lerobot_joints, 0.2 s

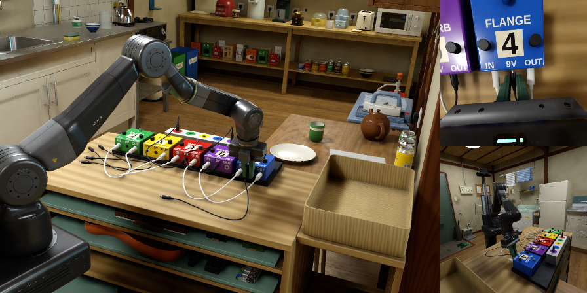R joints 16 62 51 9 55 -34, 739 -235 47, 25 6 -96, 24 -97 0, 11. Torso joints 449. Base. Camera -536 -970 720, 77 52 -37, 57 -82 5
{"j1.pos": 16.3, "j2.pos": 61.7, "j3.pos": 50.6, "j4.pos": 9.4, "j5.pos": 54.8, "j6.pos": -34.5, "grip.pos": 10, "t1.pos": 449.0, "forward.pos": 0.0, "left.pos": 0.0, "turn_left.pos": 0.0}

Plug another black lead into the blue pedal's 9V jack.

{"j1.pos": 15.9, "j2.pos": 62.9, "j3.pos": 48.3, "j4.pos": 9.2, "j5.pos": 55.8, "j6.pos": -33.8, "grip.pos": 0, "t1.pos": 448.9, "forward.pos": 0.0, "left.pos": 0.0, "turn_left.pos": 0.0}
